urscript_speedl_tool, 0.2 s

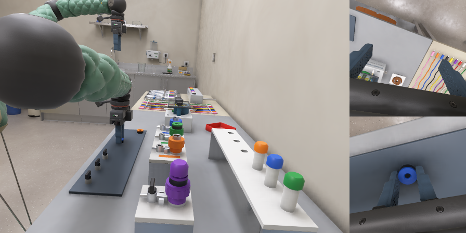R -191 312 773, 0 100 0, 0 0 100, 27. L -303 -32 1169, 0 100 0, -13 0 99, 110. Base. Camera 335, 2 26 96, 100 -7 0

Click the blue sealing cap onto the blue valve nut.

speedl(in_tool([-0.060, -0.036, -0.097, 0.00, 0.00, 0.00]), a=5) # right
rq_move(255) # right
speedl(in_tool([-0.002, 0.000, 0.001, 0.00, 0.00, 0.00]), a=5) # left
rq_move(0) # left
set_base([0.000, 0.000, 0.00])
